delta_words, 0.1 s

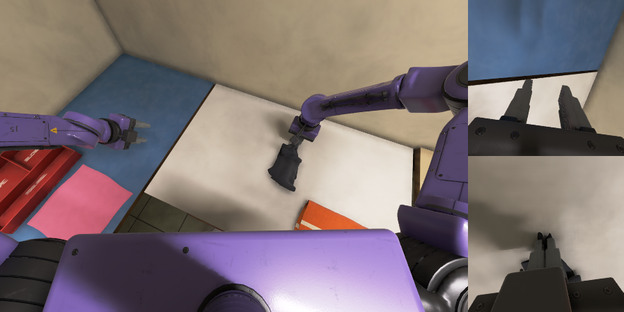R 254 666 390, 0 100 0, 88 0 -47, 6. L -309 542 357, 24 82 52, 33 -58 75, 42. Base. Camera 1461, 0 90 44, 100 0 0

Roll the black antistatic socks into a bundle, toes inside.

R left 1 up 1 near 2 tipaway 1 open 1 L down 1 away 1 tipaway 0 B500500500
